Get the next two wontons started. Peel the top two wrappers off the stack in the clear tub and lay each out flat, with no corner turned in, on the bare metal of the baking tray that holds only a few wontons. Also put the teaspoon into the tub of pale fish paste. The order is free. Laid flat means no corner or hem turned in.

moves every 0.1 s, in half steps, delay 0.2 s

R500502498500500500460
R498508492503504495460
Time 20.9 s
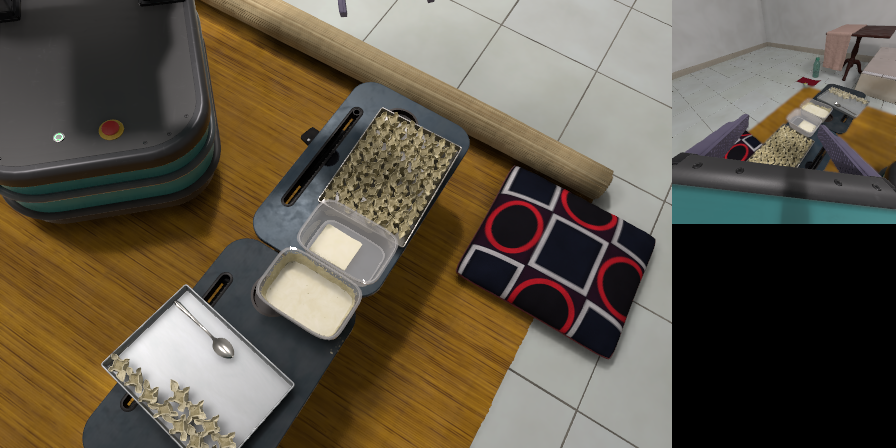C564 R529659417515548414402520494128e495622470

R498518482508510490460
R493536463514520480500
R490558441523532468500
R484572426529542458460
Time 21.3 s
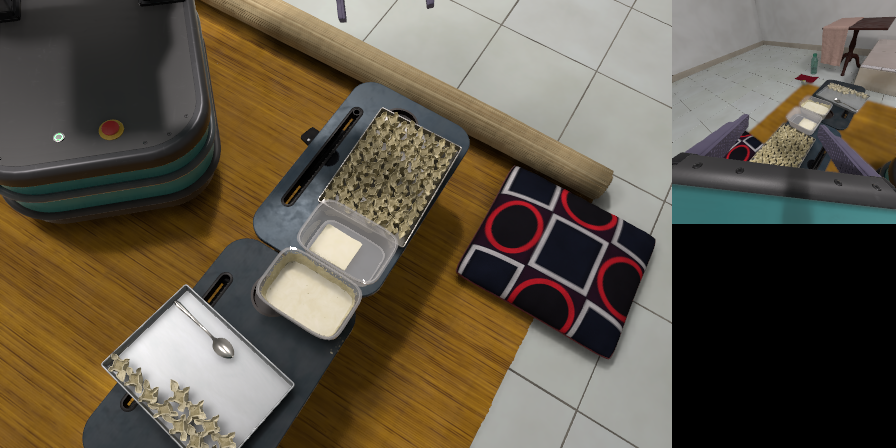C564 R529661414513551415403525500127e495623468

R480578420534548453460
R479576423533554451460
R478572425531556451474
R478566429529558452500
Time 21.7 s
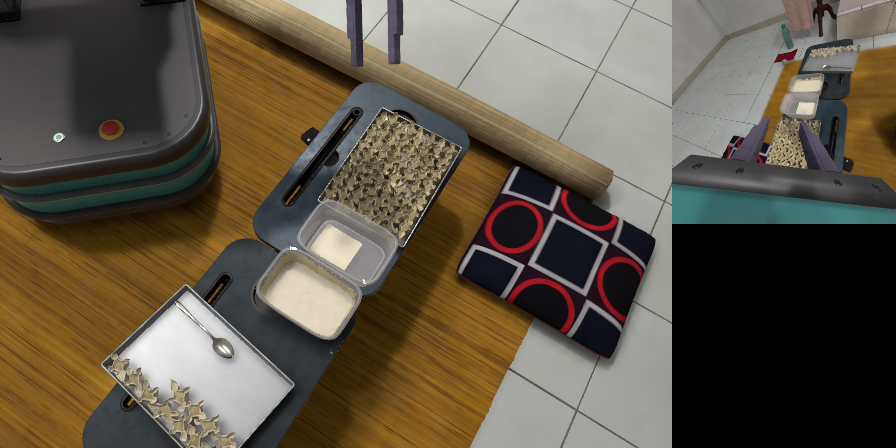C564 R525676399506565424421550537046e497626452

R477562431527560452500
R476556436525562453500
R477552440525564453500
R477546442524564455500
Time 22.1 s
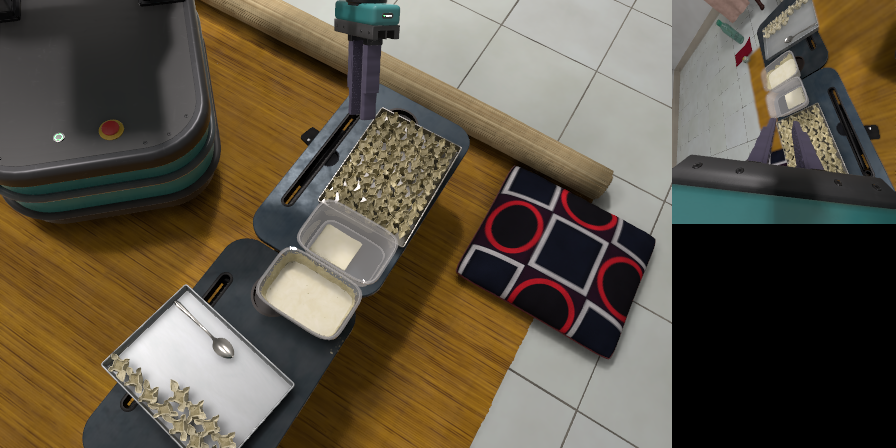C564 R520690384501578438466559573030e495630432

R478544444523564457500
R476540444523566457500
R476536444521568458500
R476532446521568460500
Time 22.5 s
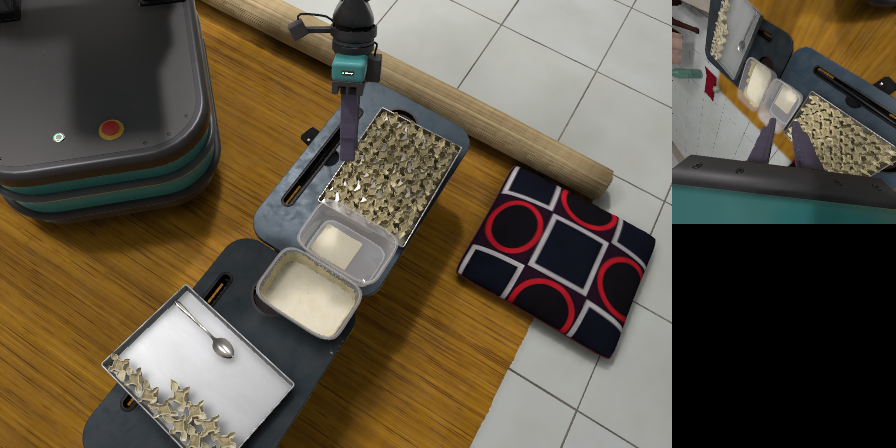C564 R515699372502587451523547585030e491632414

R478528446522568462500
R476526446520568462500
R476526446520570462500
R475522447520570464500
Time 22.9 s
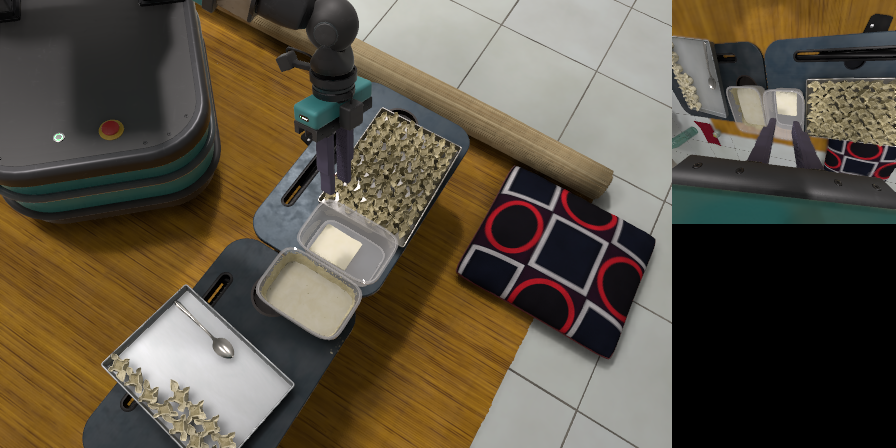C564 R510705360508593463573520565030e484634397

R474520445520570464500
R472520445520570464500
R470520444521572466500
R466518445521572468500
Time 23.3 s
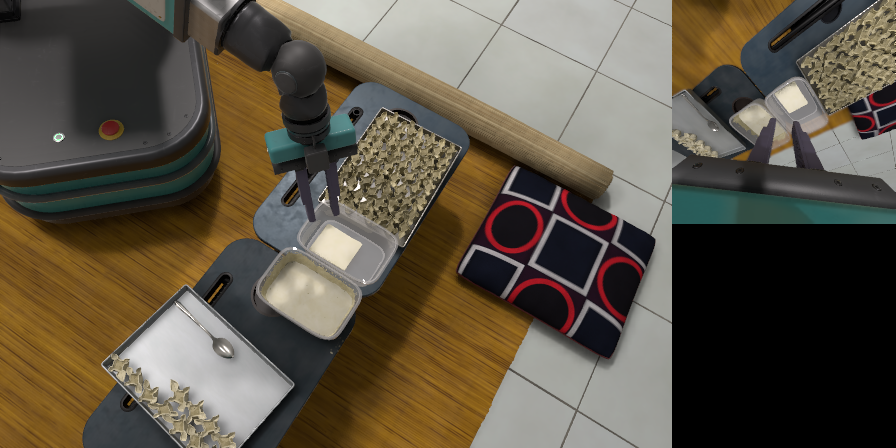C564 R505710348516594471597490520030e475637383

R464518445521572468500
R462518445521572468500
R460520446521572468500
R456520447521572470500
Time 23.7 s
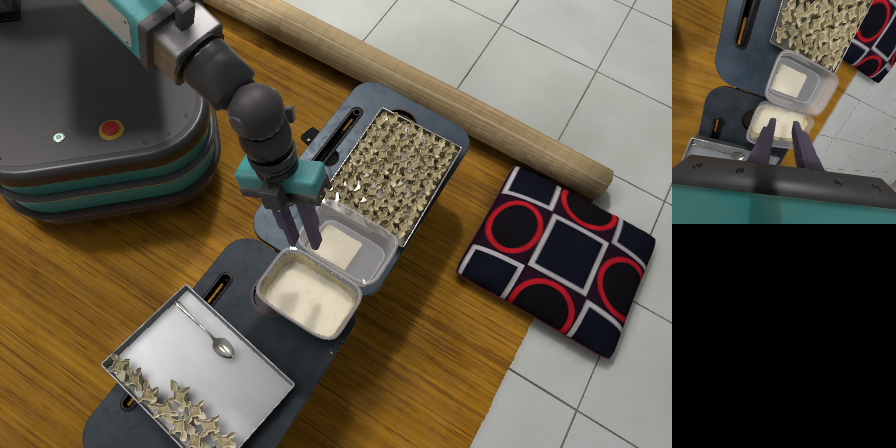C564 R497713337525594475588467466030e464640371

R452520448521572470500
R447522451521572470500
R445524452521572470500
R441526453524572471500
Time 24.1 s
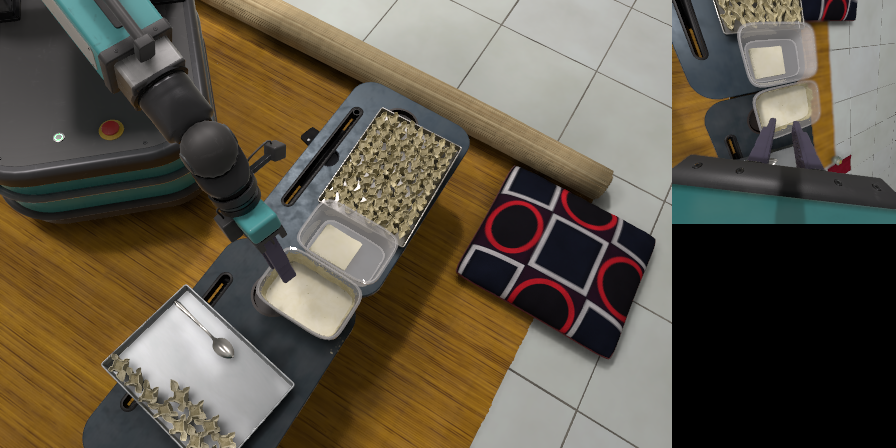C564 R488717326533591475548461422030e451644362

R437528454524572471500
R434528457524572471500
R431530461524572471500
R429530464522570472500
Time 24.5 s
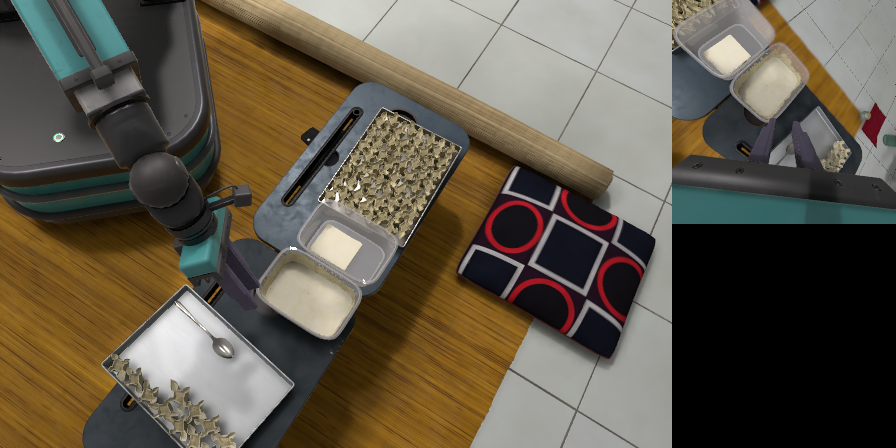C564 R475722316538588471493472404030e438650356

R430530468520568472500
R442526473517554477500
R460518481513538485500
R479512491507520494500
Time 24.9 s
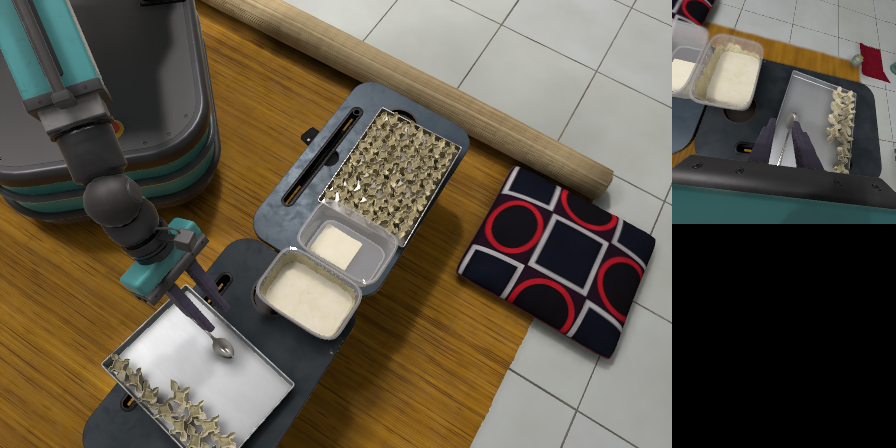C564 R460728309541584465443493418030e424657353

R491506496502508500500
hold
hold
hold
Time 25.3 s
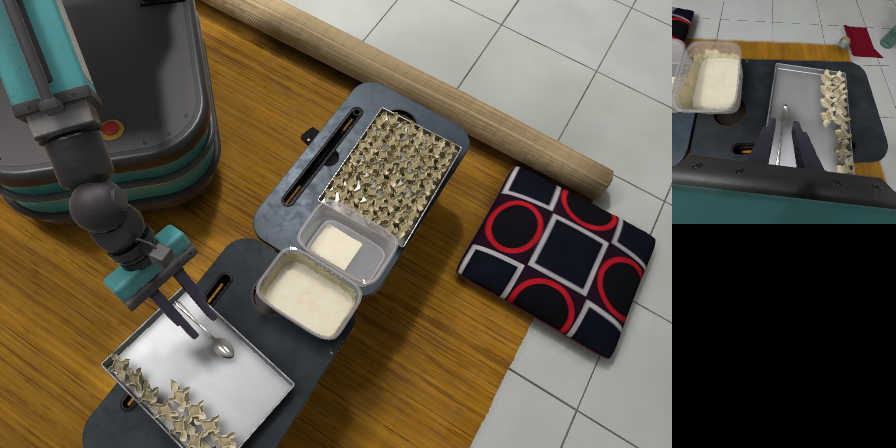C564 R456729307540584463432500426030e419659353

hold
hold
R502504500
hold
R500504500
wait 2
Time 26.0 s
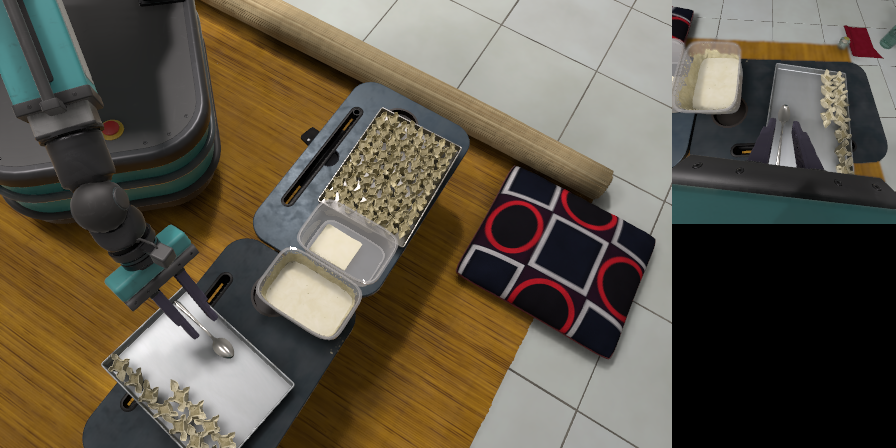C564 R456729307540584463433500426030e420659353

R500512500500500500489
R498524500
R499536502
R499542502
R499540502
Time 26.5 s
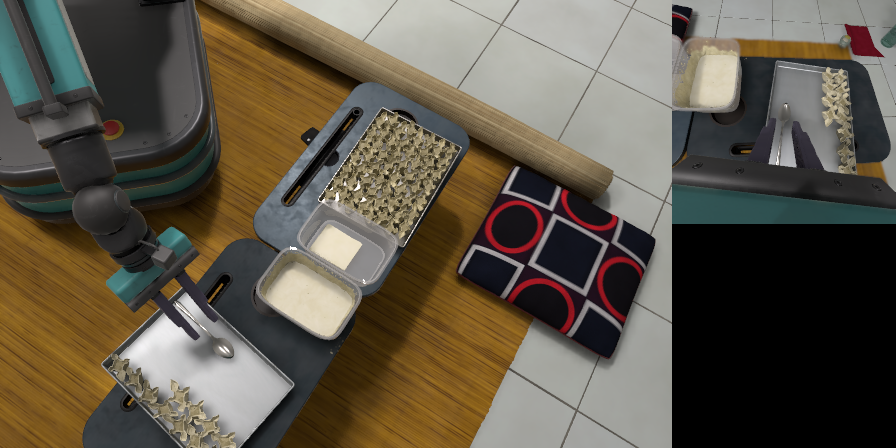C564 R456732307540584463433500426030e420661353

R498532500
R500526500
R500522500
R500514500
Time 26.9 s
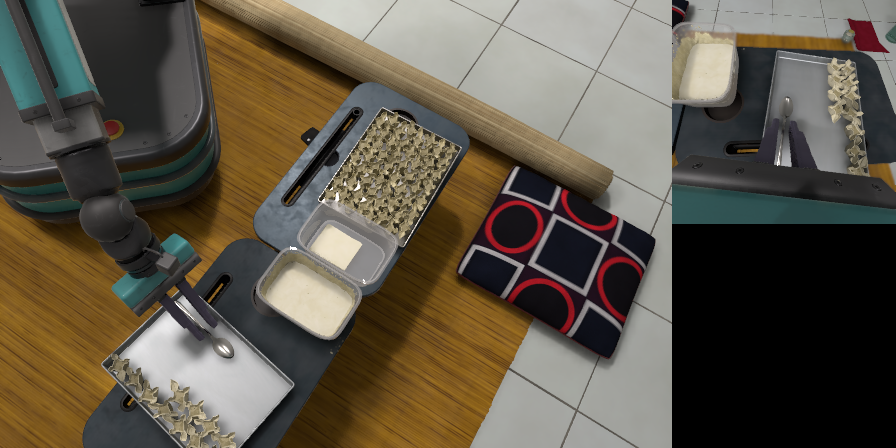C564 R456740308540584463433500426019e420667353

hold
hold
R500502500500500500481
hold
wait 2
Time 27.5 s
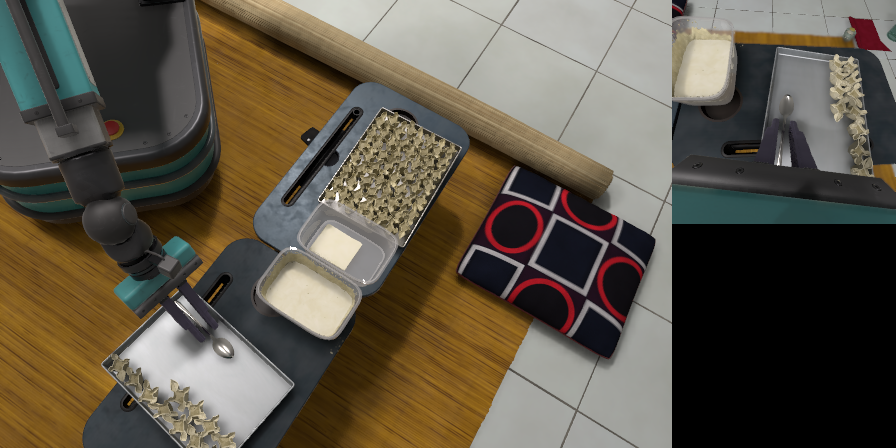C564 R456742307540584463433500426019e420670352

hold
hold
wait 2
R504492499
R510474498
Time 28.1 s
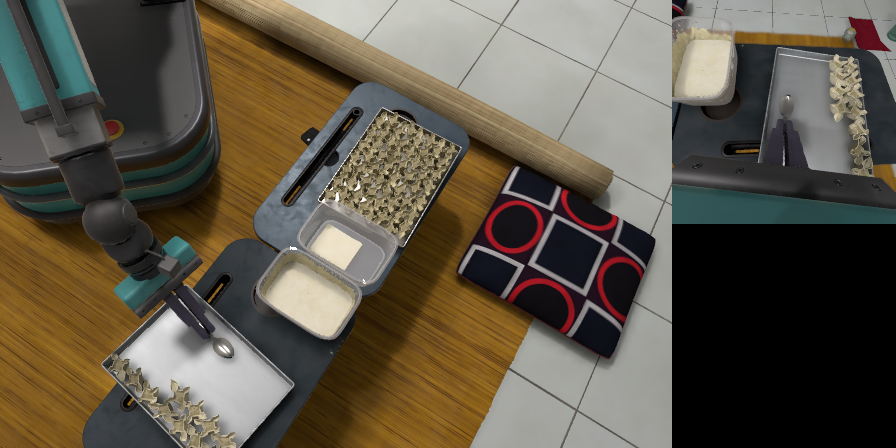C564 R456742307540584463433500426004e420670352

R519450495
R531430492500496500500
R551428500502488501500
R573440511503476503500
